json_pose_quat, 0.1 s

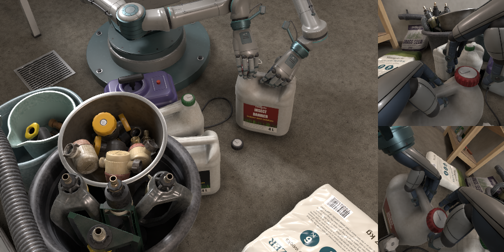R 531 203 289, 0 -2 -100, 99 -15 0, 64, tips 15 8 122, 21 87 123, 4 87 123, -13 87 120, -27 88 105. L 572 244 251, -36 -45 -81, -70 71 -8, 12, tips 10 -30 121, 18 -61 122, 2 -51 122, -12 -49 119, -28 -52 106. Camera 1561 -382 1410, -60 21 -77, 39 92 -5
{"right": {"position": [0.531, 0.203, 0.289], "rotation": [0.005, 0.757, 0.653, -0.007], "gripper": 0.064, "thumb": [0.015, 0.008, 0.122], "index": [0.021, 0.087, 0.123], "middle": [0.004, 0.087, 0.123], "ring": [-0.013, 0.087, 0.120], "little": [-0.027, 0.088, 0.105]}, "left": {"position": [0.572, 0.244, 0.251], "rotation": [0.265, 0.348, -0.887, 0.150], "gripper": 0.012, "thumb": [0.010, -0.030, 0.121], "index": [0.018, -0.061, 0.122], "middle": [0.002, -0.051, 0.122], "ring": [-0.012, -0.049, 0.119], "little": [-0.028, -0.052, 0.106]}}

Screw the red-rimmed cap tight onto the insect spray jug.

{"right": {"position": [0.529, 0.202, 0.290], "rotation": [0.001, 0.615, 0.788, -0.003], "gripper": 0.063, "thumb": [0.014, 0.008, 0.122], "little": [-0.028, 0.087, 0.105]}, "left": {"position": [0.574, 0.244, 0.263], "rotation": [0.261, 0.349, -0.888, 0.148], "gripper": 0.000, "thumb": [0.021, -0.071, 0.098], "index": [0.019, -0.036, 0.112], "middle": [0.005, -0.041, 0.116], "ring": [-0.011, -0.045, 0.117], "little": [-0.027, -0.051, 0.106]}}
